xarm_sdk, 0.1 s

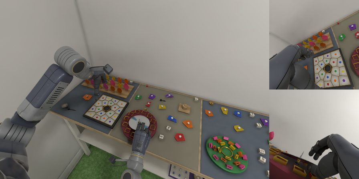R 479 23 839, 90 -8 -44, 43 -11 90, 16, tips 15 31 124, 24 63 126, 6 61 125, -10 41 60, -22 40 55. L 527 223 1051, 0 0 -100, -100 0 0, 96, tips 15 12 123, 21 -106 124, 4 -106 125, -13 -107 122, -28 -104 102. Base. Camera 103 0 1441, 74 11 -66, 14 -99 -1
right.set_servo_cartesian([479.5, 23.2, 839.4, 115.9, -3.7, 82.9])
right.set_gripper_position(142)
right.move_thumb(14.9, 30.8, 124.3)
right.move_index(23.9, 63.1, 126.1)
right.move_middle(6.1, 60.5, 124.9)
right.move_ring(-9.9, 40.9, 60.3)
right.move_little(-21.9, 40.3, 55.1)
left.set_servo_cartesian([527.3, 222.7, 1050.7, 180.0, 0.0, -90.0])
left.set_gripper_position(850)
left.move_thumb(15.1, 12.0, 123.1)
left.move_index(21.1, -105.7, 124.2)
left.move_middle(4.0, -106.2, 125.3)
left.move_ring(-12.5, -106.9, 121.5)
left.move_little(-28.1, -104.4, 102.2)
base.move(0.0, 0.0, 0.0)

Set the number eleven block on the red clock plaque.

right.set_servo_cartesian([470.6, 23.0, 840.2, 115.9, -3.7, 82.9])
right.set_gripper_position(138)
right.move_thumb(15.0, 31.0, 124.5)
right.move_index(23.2, 61.1, 125.3)
right.move_middle(5.9, 60.9, 124.9)
right.move_ring(-9.9, 41.3, 64.0)
right.move_little(-21.0, 39.0, 57.5)
base.move(0.1, 0.1, 0.0)
